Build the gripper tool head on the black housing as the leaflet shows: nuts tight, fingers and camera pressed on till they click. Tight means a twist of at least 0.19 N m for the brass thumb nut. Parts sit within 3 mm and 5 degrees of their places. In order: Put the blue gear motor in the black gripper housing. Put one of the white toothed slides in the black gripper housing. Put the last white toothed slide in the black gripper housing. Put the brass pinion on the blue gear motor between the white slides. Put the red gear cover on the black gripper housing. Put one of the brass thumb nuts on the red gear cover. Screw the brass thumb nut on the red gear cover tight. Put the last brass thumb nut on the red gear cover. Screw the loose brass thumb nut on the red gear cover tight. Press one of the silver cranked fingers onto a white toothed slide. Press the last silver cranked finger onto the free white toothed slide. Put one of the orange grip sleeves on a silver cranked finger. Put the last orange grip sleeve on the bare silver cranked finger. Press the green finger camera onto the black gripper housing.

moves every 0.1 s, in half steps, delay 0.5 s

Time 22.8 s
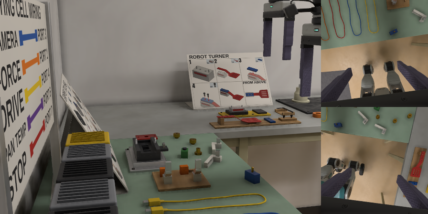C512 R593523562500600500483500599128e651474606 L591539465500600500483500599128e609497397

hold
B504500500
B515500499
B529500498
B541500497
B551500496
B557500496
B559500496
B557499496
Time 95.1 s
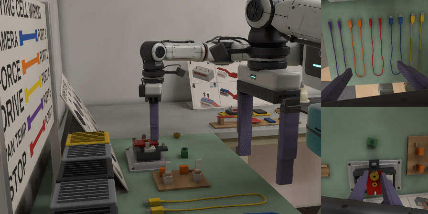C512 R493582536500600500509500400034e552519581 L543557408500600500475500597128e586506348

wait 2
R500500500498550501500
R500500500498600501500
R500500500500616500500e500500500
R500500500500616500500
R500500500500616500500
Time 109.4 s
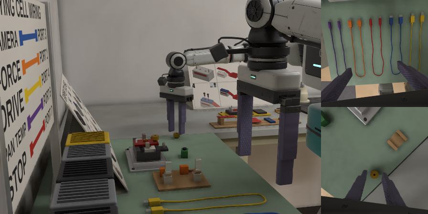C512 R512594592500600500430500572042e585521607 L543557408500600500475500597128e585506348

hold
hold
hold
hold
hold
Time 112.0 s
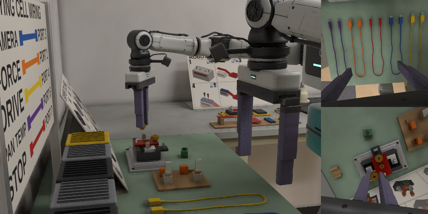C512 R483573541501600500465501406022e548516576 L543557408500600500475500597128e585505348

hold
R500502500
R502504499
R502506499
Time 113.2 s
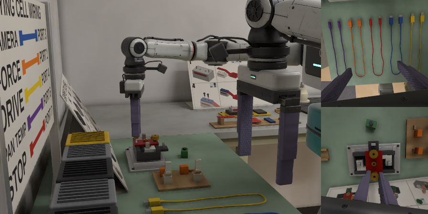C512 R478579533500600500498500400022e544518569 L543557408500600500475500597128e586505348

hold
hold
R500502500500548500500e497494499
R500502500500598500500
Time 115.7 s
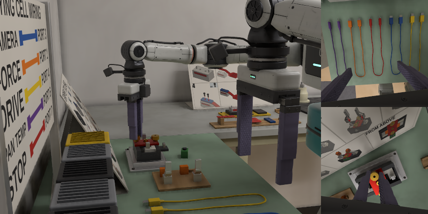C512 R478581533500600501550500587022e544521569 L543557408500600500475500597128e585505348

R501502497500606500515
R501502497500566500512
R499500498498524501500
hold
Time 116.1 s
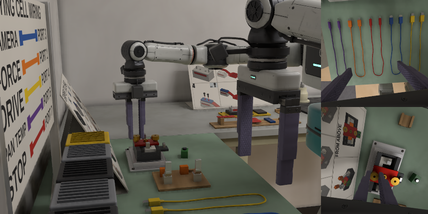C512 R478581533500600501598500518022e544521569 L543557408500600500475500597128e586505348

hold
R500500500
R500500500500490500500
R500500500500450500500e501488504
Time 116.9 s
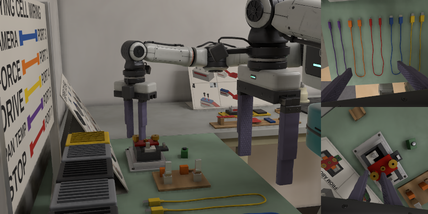C512 R478581533500600500585500447034e544523568 L543557408500600500475500597128e586505348

R500500500500382500500e497494499
R500500500500382500500
R500500500500384500500
R500502500502384499500
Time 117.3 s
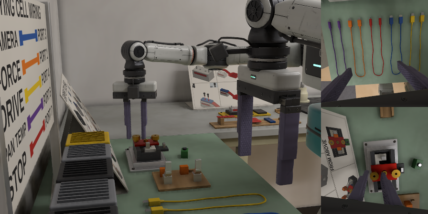C512 R479581533500600500600500504034e544522568 L543557408500600500475500597128e586506348

R500500500502382499500e499494498
R500500500500382500500
R500500500500384500500
R500500500500384500500e501496502
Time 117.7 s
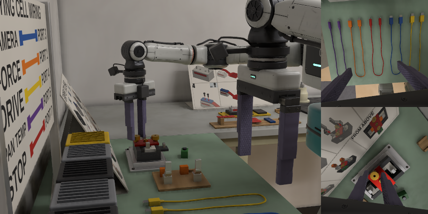C512 R478581533500600500568500574034e544521569 L543557408500600500475500597128e585505348

R500500500500382500500
R500498500500382500500
R500500500500382500500e501490502
R500500500500382500500
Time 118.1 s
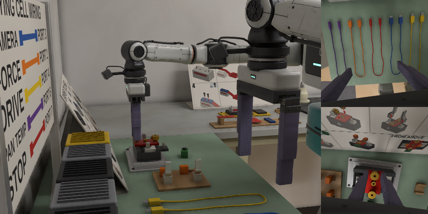C512 R479581533500600500474500596034e544520569 L543557408500600500475500597128e586505348

R500500500500384500500
R500500500500384500500
R500500500500382500500
R500500500500382500500
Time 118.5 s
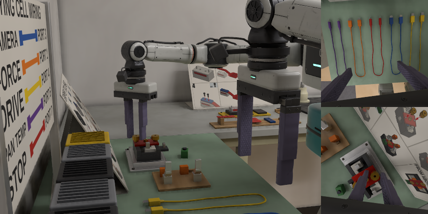C512 R479581533500600500408500540034e544520569 L543557408500600500475500597128e586505348

R500500500500384500500e497494499
R500500500500384500500
R500500500500390500479
R500500500500432500500
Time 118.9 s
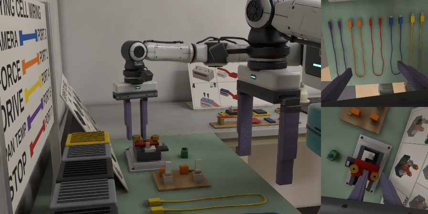C512 R479581533500600500412500453034e544519569 L543557408500600500475500597128e586505348

R500500500500478500500
hold
hold
hold
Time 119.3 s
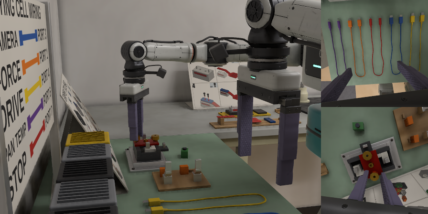C512 R479581533500600500482500402034e544519569 L543557408500600500475500597128e585506348

hold
hold
R500500500500548500500e500496500
R500500500500598500500
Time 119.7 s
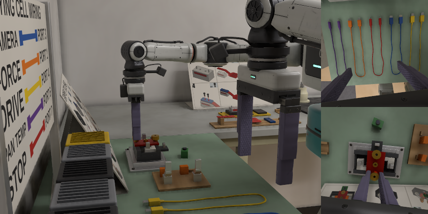C512 R479581533500600500512500401023e544519569 L543557408500600500475500597128e585506348

R500500500501616502500
R498500501501618502500e501498502
R498500501500618500500
R501500502500618500500
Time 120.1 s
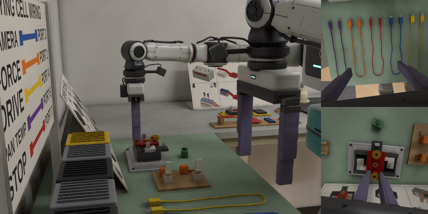C512 R479581533500600500512500401023e544519569 L543557408500600500475500597128e585506348

R501500502500618500500
R501500502500616500500
R501500502500616500500e497498499
R501500502500618500500
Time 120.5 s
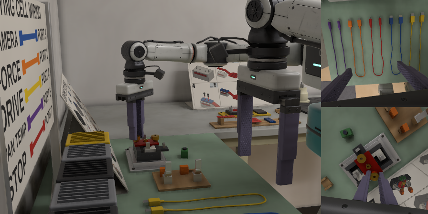C512 R479581533500600500436500423023e544519569 L543557408500600500475500597128e586505348

R503500501500618500500
R503500501500618500500
R503500501500618500500e501500502
R503502501501616497500
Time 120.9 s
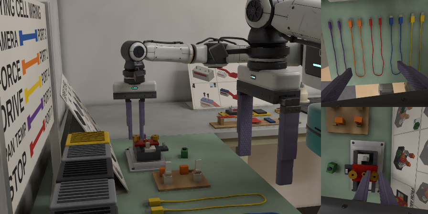C512 R478581533500600500400500502023e544520569 L543557408500600500475500597128e586505348

R503502501499616498500
R503500501500618500500e501500502
R504500499500618500500
R504500499500618500500
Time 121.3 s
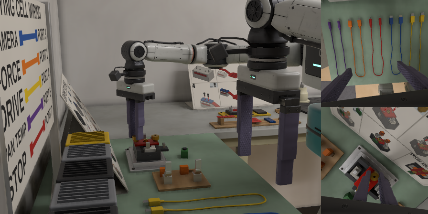C512 R478581533499600500440500580023e544521569 L543557408500600500475500597128e586505348

R502500499499616498500
R502500499499616498500e499498498
R502500499500618500500
R501500497500618500500
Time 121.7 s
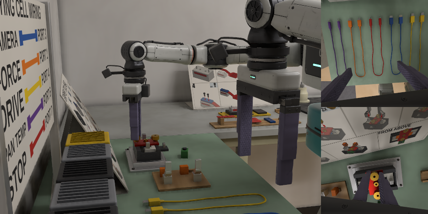C512 R478581533499600500525500597023e544521569 L543557408500600500475500597128e585505348

R501500497500616500500
R501500497500608500514
R501500497500568500512
hold
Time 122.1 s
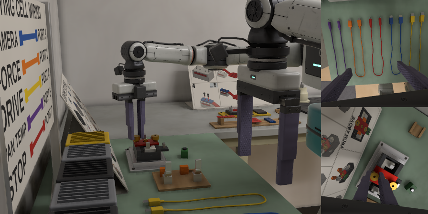C512 R478581533500600500591500541023e544521569 L543557408500600500475500597128e585506348

hold
hold
hold
R499500503500492500500
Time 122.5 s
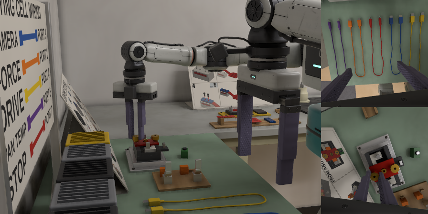C512 R478581533500600500594500465023e544523568 L543557408500600500475500597128e585506348

R499500503500450500500e501494502
R500500500500406500500
R500500500500388500500
R500500500500384500500e501492504
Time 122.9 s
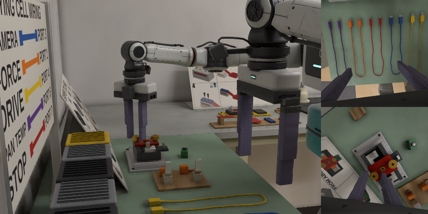C512 R479581533500600500585500448035e544523568 L543557408500600500475500597128e585506348

R500500500500382500500
R500500500500382500500
R500500500499382498500
R500500500499382498500e500490500
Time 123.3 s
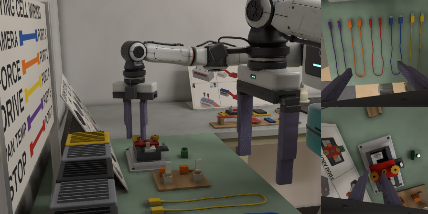C512 R479581533500600500598500482035e544522568 L543557408500600500475500597128e585505348

R500500500500384500500
R500500500500384500500
R500500500500382500500
R500500500500382500500
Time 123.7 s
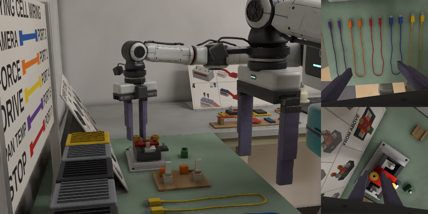C512 R479581533500600500575500566035e544521569 L543557408500600500475500597128e586506348

R500500500500384500500e500494500
R499500498500384500500
R499500498501382502500
R500500500500382500500
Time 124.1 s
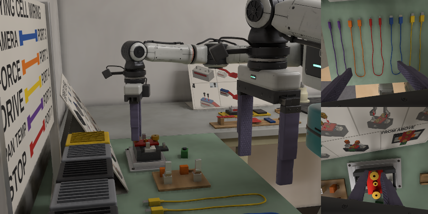C512 R479581533500600500496500600035e544520569 L543557408500600500475500597128e585506348

R501500502500382500500e498494501
R500500500500382500500
R500498500500384500500
R500500500500384500500
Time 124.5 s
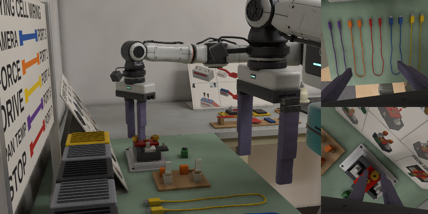C512 R478581533500600500419500559035e544520569 L543557409500600500475500597128e586505348

R500502500500382500500e503494503
R500500500500382500500
R500498500500384500500
R500500500500392500479
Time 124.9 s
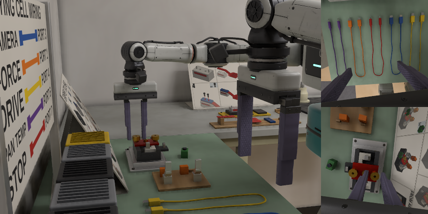C512 R479581533500600500404500473035e544519569 L543557408500600500475500597128e586506348

R500500500500432500500
hold
hold
R500500500500500500500
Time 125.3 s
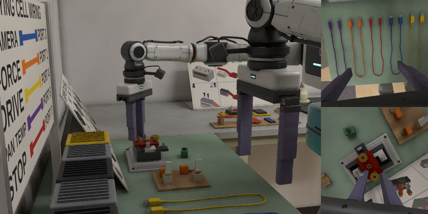C512 R479581533500600500461500408035e544518569 L543557408500600500475500597128e585505348

hold
hold
hold
R500502500500550500500e501494502
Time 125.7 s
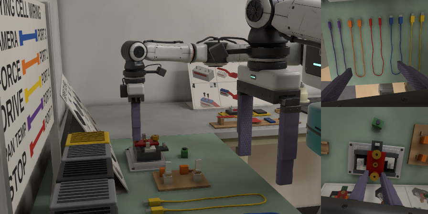C512 R479581533500600500512500401034e544519569 L543557408500600500475500597128e586505348

R500502500500600500500
R500502500500616500500
R500502500500616500500
R500502500500618500500
R501502502500618500500e501498502
